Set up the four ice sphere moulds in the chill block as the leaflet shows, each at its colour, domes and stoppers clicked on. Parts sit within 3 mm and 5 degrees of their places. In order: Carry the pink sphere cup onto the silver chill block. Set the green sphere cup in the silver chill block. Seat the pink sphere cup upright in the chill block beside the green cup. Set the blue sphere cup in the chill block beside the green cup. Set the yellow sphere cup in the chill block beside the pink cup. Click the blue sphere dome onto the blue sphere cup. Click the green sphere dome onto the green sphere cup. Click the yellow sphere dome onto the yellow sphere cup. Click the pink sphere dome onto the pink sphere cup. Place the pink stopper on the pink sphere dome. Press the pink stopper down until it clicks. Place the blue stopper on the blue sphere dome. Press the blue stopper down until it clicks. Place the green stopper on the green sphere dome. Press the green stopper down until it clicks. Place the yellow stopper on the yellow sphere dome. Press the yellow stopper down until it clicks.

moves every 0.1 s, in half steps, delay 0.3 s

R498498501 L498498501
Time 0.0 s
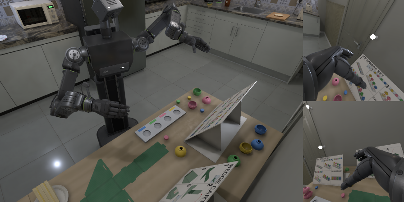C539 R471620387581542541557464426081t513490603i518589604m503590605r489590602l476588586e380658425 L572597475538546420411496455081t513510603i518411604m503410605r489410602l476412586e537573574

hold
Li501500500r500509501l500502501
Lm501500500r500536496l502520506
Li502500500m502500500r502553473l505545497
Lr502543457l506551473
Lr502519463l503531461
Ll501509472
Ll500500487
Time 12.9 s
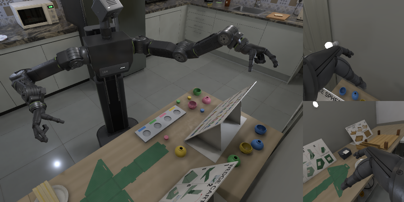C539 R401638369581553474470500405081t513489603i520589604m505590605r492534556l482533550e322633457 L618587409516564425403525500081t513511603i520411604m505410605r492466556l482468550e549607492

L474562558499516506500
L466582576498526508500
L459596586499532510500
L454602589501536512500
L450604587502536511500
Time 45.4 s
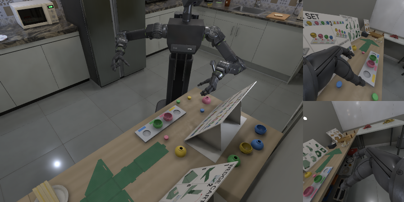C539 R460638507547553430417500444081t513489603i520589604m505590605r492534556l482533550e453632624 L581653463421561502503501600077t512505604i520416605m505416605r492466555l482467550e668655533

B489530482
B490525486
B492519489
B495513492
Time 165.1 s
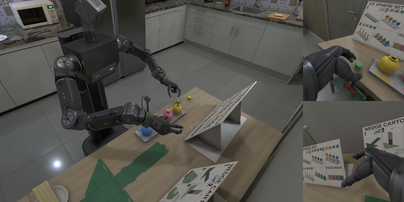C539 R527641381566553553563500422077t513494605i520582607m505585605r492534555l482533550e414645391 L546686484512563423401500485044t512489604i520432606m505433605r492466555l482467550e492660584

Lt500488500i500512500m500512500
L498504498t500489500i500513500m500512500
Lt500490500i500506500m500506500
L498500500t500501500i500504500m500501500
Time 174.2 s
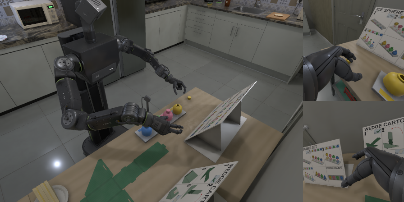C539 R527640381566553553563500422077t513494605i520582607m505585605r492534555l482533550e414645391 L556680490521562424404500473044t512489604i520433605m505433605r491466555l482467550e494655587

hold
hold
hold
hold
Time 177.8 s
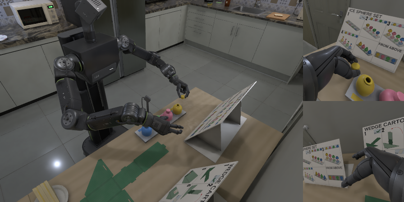C539 R527641381566553553563500422077t513494605i520582607m505585605r492534555l482533550e414645391 L552668462499562422400500502020t513479605i520447605m506445606r492465548l482466543e507657569

hold
hold
L485498484502500498500
L473500468505500495500
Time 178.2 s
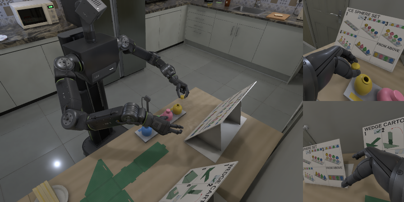C539 R527641381566553553563500422077t513494605i520582607m505585605r492534555l482533550e414645391 L552668462498561421400500503020t513478605i520446606m505445606r492465547l482465543e507657568

L460506452505500495500
L458512448505500495500
L466518461503500495500
L481522479
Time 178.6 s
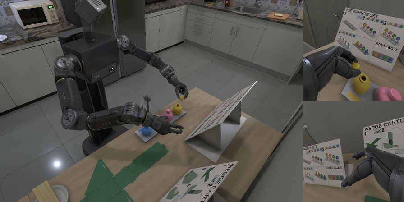C539 R527641381566553553563500422077t513494605i520582607m505585605r492534555l482533550e414645391 L548668457499563422400502503020t513478605i520446606m505445606r492464547l482465542e507659564

L491524493
L496522501
L498520500
L498518500e500502500
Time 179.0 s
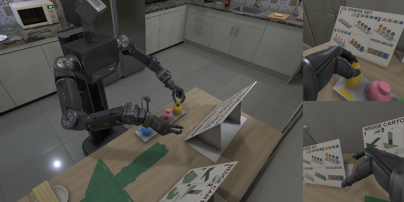C539 R527641381566553553563500422077t513494605i520582607m505585605r492534555l482533550e414645391 L545672453500564423400504503020t513478605i520446606m505445606r492464547l482465542e506664560

L498512500
hold
Lt500487497i499506498
hold
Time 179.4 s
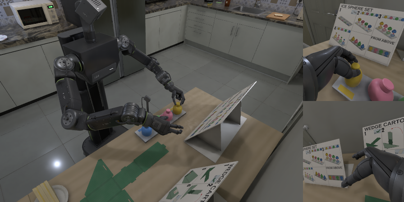C539 R527641381566553553563500422077t513494605i520582607m505585605r492534555l482533550e414645391 L545675453500564423400504503020t513478605i520446606m505445606r492464547l482465542e505664560

hold
Lt500494499i500503499m500503499
L498500502t501500500i500500501m500501500
Lt500501500i500499500m500499500
L498496500t500501500i500499500m500498500
L498480500t499502500i500498500m500497500
L496462501t500503500i500497500m500497500
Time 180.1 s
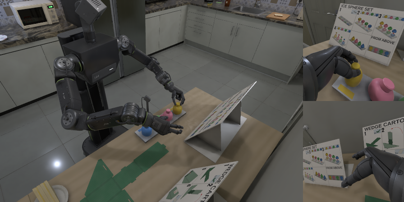C539 R527641381566553553563500422077t513494605i520582607m505585605r492534555l482533550e414645391 L545675453500564423400504503022t514479605i520445606m505445606r492464547l482465542e505664560

L488454500500500502500t500507500i499491500m500493500r500500502l501502502
L476458500501500504500t500505499i499492499r500501503l501502505
L465478497i500495499r500502504l500501503
L463498498501500504500t499500500m500499499r500501505l500500502
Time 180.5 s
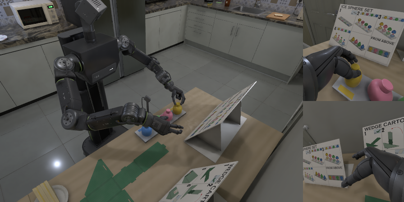C539 R527641381566553553563500422077t513494605i520582607m505585605r492534555l482533550e414645391 L545671453500564423400504503028t513482605i520442606m505441606r492464547l482465542e506663560

L471514498501500504500l500500503
L482522499r500500503
L492524499
L496524499r500500502l500500502
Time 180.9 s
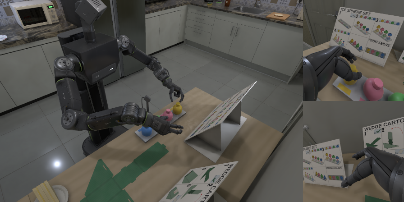C539 R527641381566553553563500422077t513494605i520582607m505585605r492534555l482533550e414645391 L540668453499564424400501502038t513486604i520436605m505436605r492466553l482467546e506664559

L498528498r500500501
L499530496m498500502
L500528498m498500502
L500526498m497500503
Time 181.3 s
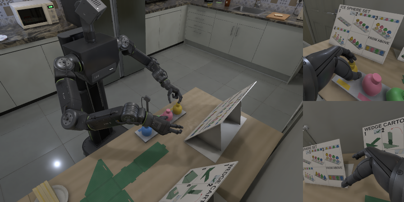C539 R526640381566553553563500422077t513494605i520582607m505585605r492534555l482533550e414645391 L538671453499564423400502502037t512486605i520436605m508436604r492466555l482467550e505665559

Lm496500503
Lm495500503
Lm494501503
Lm493501504
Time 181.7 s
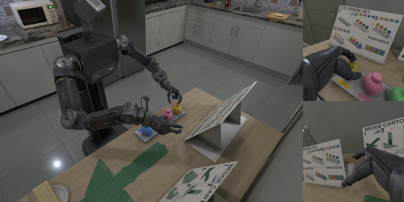C539 R526640381566553553563500422077t513494605i520582607m505585605r492534555l482533550e414645391 L538671453500564423400503502037t512486605i520436605m510435603r492466555l482467550e504666559

L500514498
L500500498m493501504
L499482504t500506500i500494500m492494503e514484500
L496462513t500512500i500489500m491486502e517476507
L487450532t500516500i500485500m490478500e516468526
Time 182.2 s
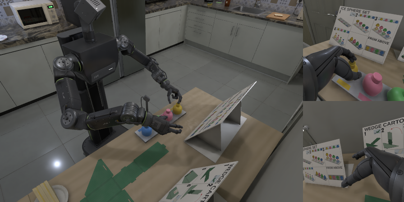C539 R527640381566553553563500422077t513494605i520582607m505585605r492534555l482533550e414645391 L538670453500564423400503502037t512486605i520435605m507436606r492466555l482467550e504666559

L475442561t500516500i499487500m491475497e508462553
L464446582i500490500m502489498e500454579
L458456596i500495500m507499499e491444597
L461468589m507504500e487438597
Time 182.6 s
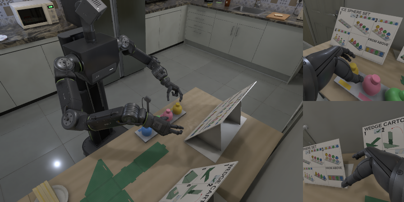C539 R527641380566553553563500422077t513494605i520582607m505585605r492534555l482533550e414645391 L537664457499565424400500502072t512502605i520420606m496414607r492466555l482467550e507661563

L467476576m505503500
L476484552
L484490529m502501500
hold
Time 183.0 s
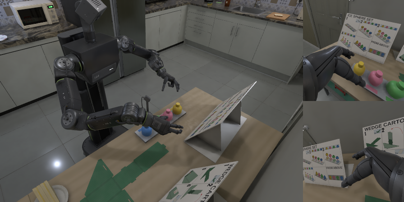C539 R527640381566553553563500422077t513494605i520582607m505585605r492534555l482533550e414645391 L531658471499564423400500502080t512507604i520415606m503414605r492466555l482467550e505652578

hold
hold
hold
hold
